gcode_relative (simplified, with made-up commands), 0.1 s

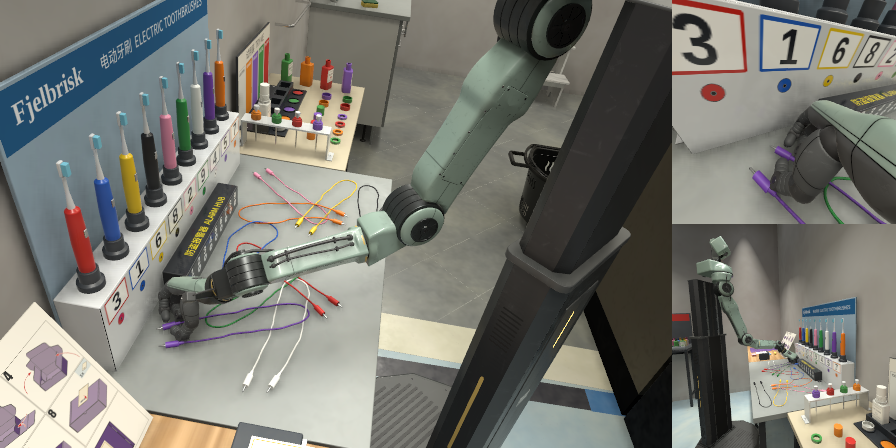R 384 552 -2, 2 43 -90, 100 -6 0, 11, tips 22 35 128, 23 78 130, 8 52 90, -13 48 80. Base. Camera -314 815 844, 55 -58 -60, -66 -75 11

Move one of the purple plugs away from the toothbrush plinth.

G91 G1 X0.0 Y0.0 Z0.0 A0.0 B0.0 C0.0 S4.7
